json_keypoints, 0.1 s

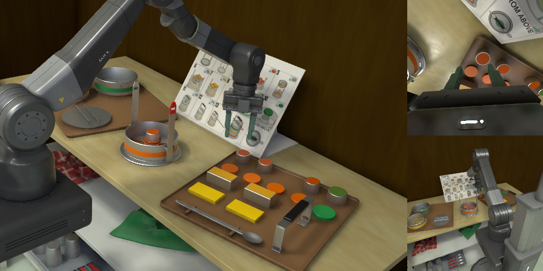R 665 -133 855, -11 -10 -99, 71 -70 0, 56. Base. Camera -431 -1011 1552, 65 60 -46, 71 -69 10
{"arm": {"points": [677.2, -121.0, 973.9, 637.6, -106.6, 855.4, 691.5, -159.6, 855.0]}, "base": [0.0, 0.0, 0.000]}

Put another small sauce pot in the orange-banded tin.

{"arm": {"points": [690.8, -134.3, 971.4, 649.0, -122.3, 853.3, 702.9, -175.3, 853.1]}, "base": [-0.2, 0.0, 0.000]}
